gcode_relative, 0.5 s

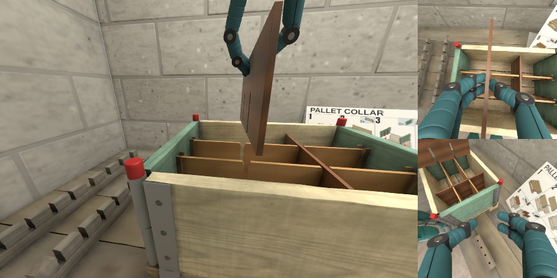R 407 -440 1099, 39 54 -74, 81 -58 0, 34, tips 0 -26 145, 12 25 147, -12 25 147. L 458 -52 1114, 49 2 -87, -7 -100 -6, 0, tips 0 9 145, 12 -8 146, -12 -8 146. Base. Head 3 20. Camera 201 5 1076, 94 5 -34, 5 -100 0

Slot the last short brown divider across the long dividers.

T1 G91 G1 X0.0 Y0.0 Z0.0 A0.0 B0.0 C0.0 S34.5
T2 G91 G1 X-0.5 Y-1.6 Z-10.0 A-0.5 B0.5 C0.0 S0.0
